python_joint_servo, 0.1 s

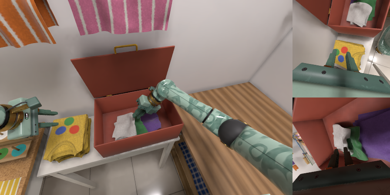R joints 50 15 -53 73 102 -85 51, 498 7 105, -11 65 -75, 11 -75 -66, 17. L joints 110 86 -117 134 80 -59 -13, 423 311 245, 48 -22 -85, -88 -15 -45, 30. Torso joints 326. Base. Head -6 49. Camera 148 -8 640, 66 -7 -75, -10 -100 0
right.servo_j([0.881, 0.269, -0.919, 1.270, 1.783, -1.485, 0.898])
right.gripper.move(0.017)
left.servo_j([1.912, 1.500, -2.041, 2.340, 1.394, -1.026, -0.223])
left.gripper.move(0.030)
torso.move(0.326)
base.move(0.000, 0.000, 0.000)
head.move(-0.098, 0.849)

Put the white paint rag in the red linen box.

right.servo_j([0.891, 0.277, -0.920, 1.287, 1.796, -1.498, 0.920])
